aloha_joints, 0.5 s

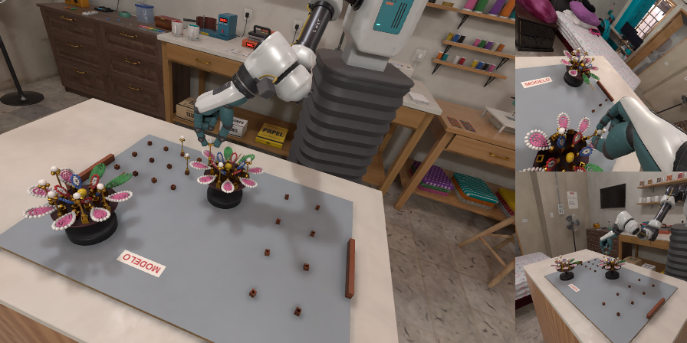R joints 32 15 78 -24 -99 69, 514 -451 158, 0 -2 -100, 14 -99 2, 4, tips 15 33 124, 16 59 126, 6 44 71, -10 41 63, -22 40 56. Torso joints 459. Base. Camera 1015 -361 475, -80 5 -60, -7 98 16
[0.566, 0.269, 1.359, -0.423, -1.733, 1.196, 0.04, 0.015, 0.033, 0.124, 0.016, 0.059, 0.126, 0.006, 0.044, 0.071, -0.010, 0.041, 0.063, -0.022, 0.040, 0.056, 0.459, 0.000, 0.000, 0.000]

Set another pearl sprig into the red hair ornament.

[0.555, 0.262, 1.344, -0.438, -1.712, 1.207, 0.00, 0.016, 0.036, 0.124, 0.016, 0.055, 0.125, 0.006, 0.044, 0.071, -0.010, 0.041, 0.063, -0.021, 0.040, 0.056, 0.459, 0.000, 0.000, 0.000]
